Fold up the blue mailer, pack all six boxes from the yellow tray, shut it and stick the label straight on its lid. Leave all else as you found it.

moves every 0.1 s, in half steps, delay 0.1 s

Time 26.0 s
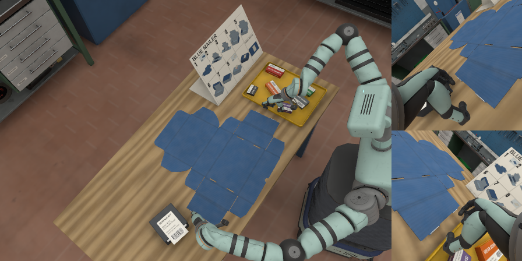C560 R558842462499599486407504536029t513511591i513567591m506536562e633767505 L472842331513599507570496429029t513489590i513432591m505463563e553802294

L504494501500500502500
hold
R502498500
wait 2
R504496501 L506494503
hold
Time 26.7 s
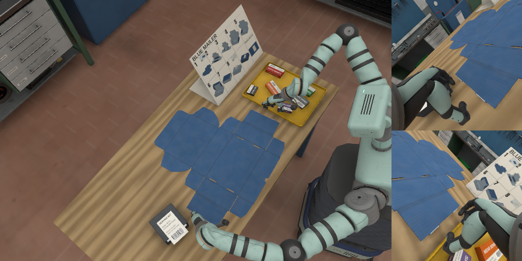C560 R558842462499599486407504535029t513511591i513567591m506536562e633767505 L472841331512599507570496429029t513489590i513432591m505463563e553802294

hold
hold
R500514498498506498500 L507514505
R499532494497512493500 L509532507
R499538494495512491500 L507538505
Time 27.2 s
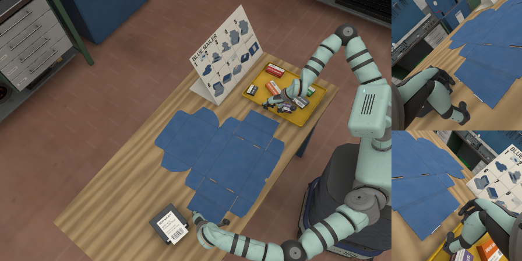C560 R558844462500599485408506538029t513511591i513567591m506536562e632767504 L473844332512599507570496429029t513489590i513432591m505463563e553803294

R499534494497510493500 L507538505
R503528496498506498500 L508528503
R504522499 L504518501e497506508
R504516501 L504514501
R502512500 L504510501
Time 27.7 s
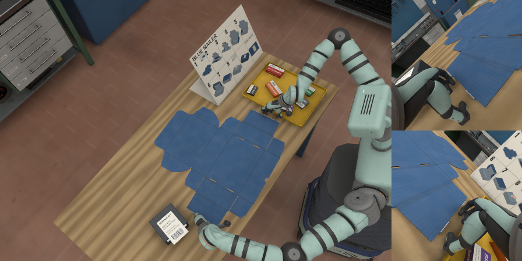C560 R558853461503598483411511544029t513511591i513567591m506536562e626771503 L474853333512599507570496429029t513489590i513432591m505463563e554806293

hold
hold
hold
hold
R500500498499496504500i500501501 L505496505500500498500
R499500496501490508500 L509496509502500498500
